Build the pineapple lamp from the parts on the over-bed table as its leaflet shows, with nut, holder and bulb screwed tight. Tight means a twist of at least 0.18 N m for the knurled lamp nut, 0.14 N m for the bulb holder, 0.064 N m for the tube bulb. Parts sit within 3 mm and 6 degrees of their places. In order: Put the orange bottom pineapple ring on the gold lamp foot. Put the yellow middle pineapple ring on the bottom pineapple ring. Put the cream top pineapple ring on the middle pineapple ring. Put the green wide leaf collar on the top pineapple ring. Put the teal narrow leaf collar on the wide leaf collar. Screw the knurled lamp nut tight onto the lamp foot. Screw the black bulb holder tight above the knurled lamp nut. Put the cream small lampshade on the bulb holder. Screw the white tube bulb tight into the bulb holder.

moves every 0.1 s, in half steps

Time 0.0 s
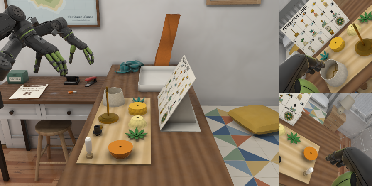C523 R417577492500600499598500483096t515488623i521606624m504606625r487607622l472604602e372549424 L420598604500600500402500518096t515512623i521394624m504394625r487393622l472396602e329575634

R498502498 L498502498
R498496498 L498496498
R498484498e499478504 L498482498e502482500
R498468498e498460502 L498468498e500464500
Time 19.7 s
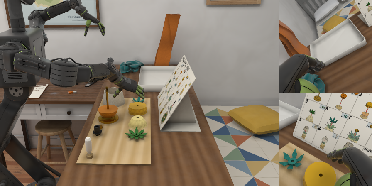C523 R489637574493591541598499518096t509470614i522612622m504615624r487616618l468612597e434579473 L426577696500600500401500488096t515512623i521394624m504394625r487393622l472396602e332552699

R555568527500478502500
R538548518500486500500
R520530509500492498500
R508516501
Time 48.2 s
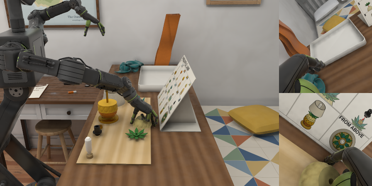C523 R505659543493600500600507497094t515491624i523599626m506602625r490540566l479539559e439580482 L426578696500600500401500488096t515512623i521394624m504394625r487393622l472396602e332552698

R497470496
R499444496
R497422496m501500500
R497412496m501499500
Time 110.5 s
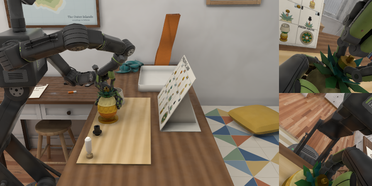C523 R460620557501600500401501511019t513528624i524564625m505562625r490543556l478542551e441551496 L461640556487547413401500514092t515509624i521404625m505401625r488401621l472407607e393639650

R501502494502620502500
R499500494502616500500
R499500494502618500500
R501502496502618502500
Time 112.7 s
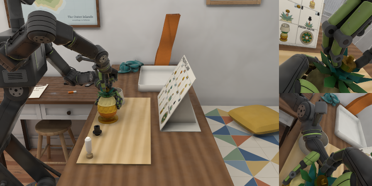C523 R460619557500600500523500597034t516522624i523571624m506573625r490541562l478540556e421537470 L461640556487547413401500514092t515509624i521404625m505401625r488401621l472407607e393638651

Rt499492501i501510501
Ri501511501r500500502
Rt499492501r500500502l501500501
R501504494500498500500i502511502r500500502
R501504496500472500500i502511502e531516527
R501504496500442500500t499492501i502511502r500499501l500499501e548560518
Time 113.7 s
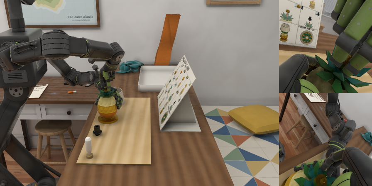C523 R461618556501600500446501584038t515521624i524576626m506573625r490540566l478539560e432554474 L461640556487547413401500514092t515509624i521404625m505401625r488401621l472407607e394638651

R497504496500382500500i501508500
R497504496500382500500i501507500e556498634
R497504496500382500500t499498500i499499499
R499504494500382500500t500504499i499502499m500499500e533490628
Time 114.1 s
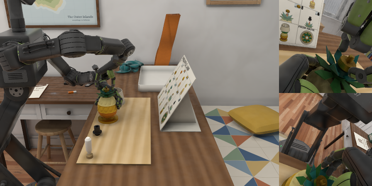C523 R460618556501600500403501524046t515517625i525583626m506573625r490540566l478539560e441556493 L461640556487547413401500514092t515509624i521404625m505401625r488401621l472407607e393639651

R499504494500382500500t501516497i498496499m500494498r500501498l501500498
R499504494498384498500t502527493i498490499m500489497r500500497e513476611
R499502496498382498500t503530490i499485498m499487495l501501497e502458605
R499500494498382500500t502519494i499490499m499491498r500500497l501500497e495456588
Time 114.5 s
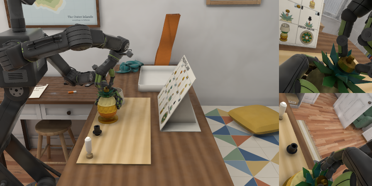C523 R460618556501600501419501441022t516533622i523576625m506565623r490540564l479539558e443550506 L461640556487547413401500515092t515509624i521404625m505401625r488402621l472407607e393638651

R497502492498382500500t500508499i500497500m500495500r500500497l501501497
R496502490498382500500t499499501i501505501m501499501 L497504496
R498504490500384500500t498491502i501510501m501503501r500500497l500500498e494474534
R501506492500382500500t498491502r500501498l500501499
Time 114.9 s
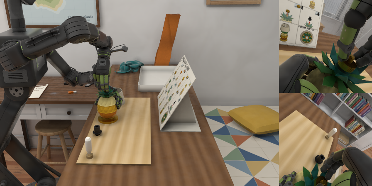C523 R460618556501600501503501400021t517532623i523574625m506564624r490540560l479540554e440544506 L461640556487547413401500514092t515509624i521404625m505401626r488402621l472407607e394639650

R501506494498382500500t497488502i500498501m500508502r500500504l500499503
R499506496498384500500t497487502i500495500m500507501
R499506496500382500500t496486502r500500504l500499503
R499508496500384500500t496485502r500500502l500500502
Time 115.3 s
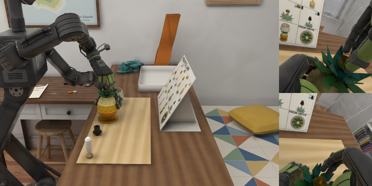C523 R460618556500600501578501438036t515521625i523573625m507572625r490540564l479539557e436541494 L461640556487547413401500515092t515509624i521404625m505401626r488401621l472407607e393638651

R503502495500384498500t499497500r500500502l500500502
R503500493500384498500t501503499
R501500494502388498500
R501502496502394500500
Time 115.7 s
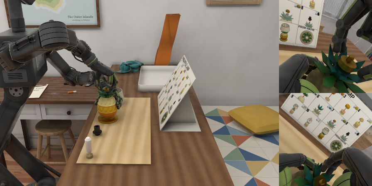C523 R460618556500600500599500517038t515519624i523572625m507573625r490540566l479539559e427546472 L461640556487547413401500514092t515509624i521404625m505401626r488402621l472407607e393638651

R501502496502402500500e484504478
R503500495502414498500
R503498495502442498500
R503498493502474498500
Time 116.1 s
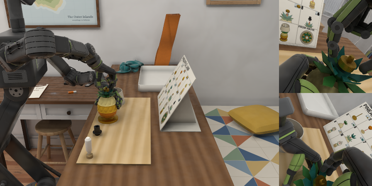C523 R461618556500600500571500570037t515520624i523572625m507573625r490540566l479539559e420550462 L461640556487547413401500515092t515509624i521404625m505401626r488402621l472407607e394639651

R501500494502494500500 Lt499471504m500511501r501507501
hold
Rm500499500
R501504494t500511500i500489500m500488500
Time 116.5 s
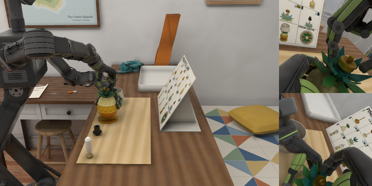C523 R461618556501600501569499572037t515520624i523572625m507573625r490540566l479539559e420550462 L461640557487547413401500515092t515509624i521404625m505401626r488401621l472407607e394639651

R499508494
R497508494t500510500m500495500
Rt501500500i500500499m500499500
Rt501506498i500498499m500497498r500500499
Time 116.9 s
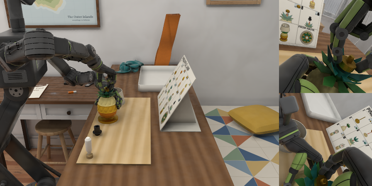C523 R460619556501600501569499572023t514526625i524564625m507565626r490540566l479539559e420551462 L461640557487547413401500515092t515509624i521404625m505401626r488401622l472407607e394638651

Rt502512496i499494498m499493497r500500497l501500498
R501502494498520500500t502517495i499492498m499492497
R501502494498550500500r500500497l501501497
R501502494500578500500i499492498r500500497l501500497e560484577
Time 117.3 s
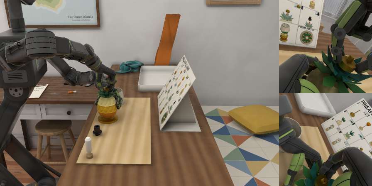C523 R460619556500600500581500559020t514528624i524564625m506563625r490540563l479539557e422550464 L461640557487547413401500515092t515509624i521404625m505401626r488401622l472407607e394638651

R501502494500598502500
R501502494500610502500r500500497l500500498
R501502494500614500500r500500497l500500498
R499502494500616500500e569468660
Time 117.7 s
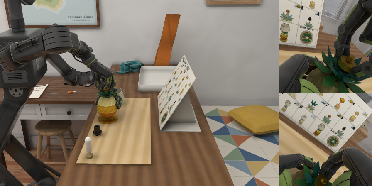C523 R460619556500600501599500486020t514527624i524563625m506562625r490540559l479539554e432548479 L461640557487547413401500515092t515509624i521404625m505401626r488401622l472407607e394639651

R499502492500618500500t502516496r500501498l500501498e555472661
R499502492498618500500e543484651
R499502492498618502500e525476644
R499502492498618502500r499501499l500501499e515478631
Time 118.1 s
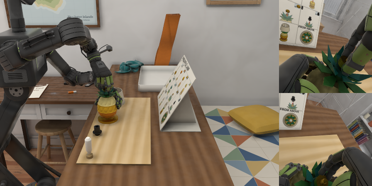C523 R460619556501600501553500415020t514527624i524563625m506562625r490541558l479540552e439544500 L461640557487547412401500515092t515509624i521404625m505401626r488401622l472407607e394638651

R499502494500616502500e515500607
R497502494500616502500
R497502492500618502500t503517495r500501499l500501499
R497504494502618502500
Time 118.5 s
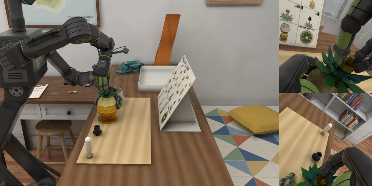C523 R460619556501600500471500404020t514527624i524562625m506562625r490541557l478541551e442547509 L461640557487547413401500515092t515509624i521404625m505401626r488401622l472407607e394638651

R499502494502620502500e511524537
R499502494502618502500
R499502496502616502500
R499502496502618502500t505518495r500501500
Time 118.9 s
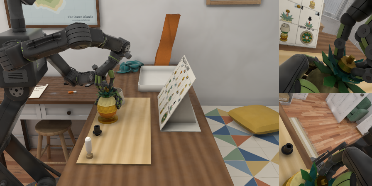C523 R460619556501600499408501460020t513527624i524562625m506562625r490542556l478542551e442551504 L461640557487547413401500515092t515509624i521404625m505401626r488402622l472407607e394639651

R499502496502618502500
R499502496504618501500
R501502496504618499500
R501502496502618500500
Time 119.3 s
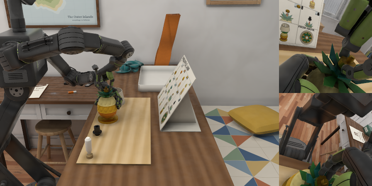C523 R460619556501600499410501544020t513527624i524562625m506562625r490543556l478542551e438552487 L461640556487547413401500515092t515509624i521404625m505401626r488402622l472407607e393639651

R501502496502620500500
R503502495504618499500e463456462
R503502495504618499500
R503502495504610499500e465430500
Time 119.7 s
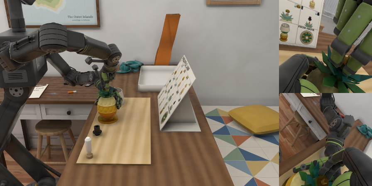C523 R460620556500600498476502597020t513527624i524563625m506562625r490543556l478542551e427546472 L461640556487547413401500515092t515509624i521404625m505401626r488402622l472407607e393639651

R503502495504592499500e478428524
R501500496504564499500
R501500496504532499500t506517496i498493498
R501500496502510500500
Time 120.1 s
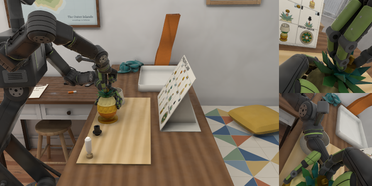C523 R460620556500600500523500597020t513527624i524563625m506563625r490543556l478542551e421537470 L461640557487547413401500515092t515509624i521404625m505401626r488402622l472407607e393638651

hold
hold
Rt502508498i499496499m500497499
Rt499500500i500499500m500499500
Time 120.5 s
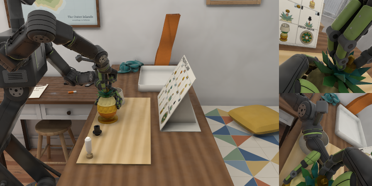C523 R460620556500600500524500597020t514527624i523563625m506563625r490543556l478542551e421537470 L461640557487547413401500515092t515509624i521404625m505401626r488402622l472407607e393638651

Rt500498500i500502500m500502500
Rt500496500i500504500m500504500
Rt501493500i500508500m500510500r500499502l500499501
Rt502492500i500508500m501511500r500498504l501497503
